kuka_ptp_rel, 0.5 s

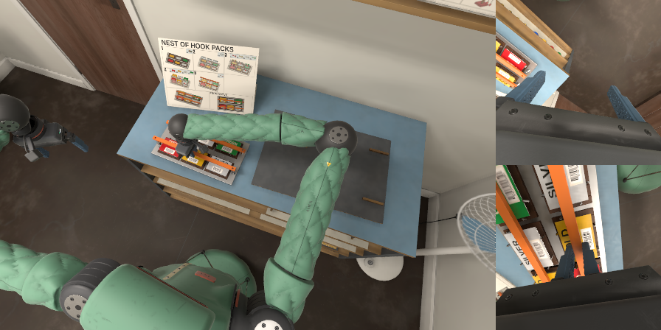R joints 106 17 -100 112 102 -79 16, 602 135 71, 0 0 -100, -97 22 0, 15. L joints 127 87 -90 130 116 -115 69, 445 470 291, 0 0 -100, -34 94 0, 110. Torso joints 465. Base. Camera 214 -148 1000, 37 5 -93, 17 -99 2

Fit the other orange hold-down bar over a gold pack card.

R: PTP_REL {A1 -0.42, A2 -0.11, A3 -0.22, A4 0.04, A5 -0.44, A6 0.16, A7 -0.33}
R: GRIP(11.4)
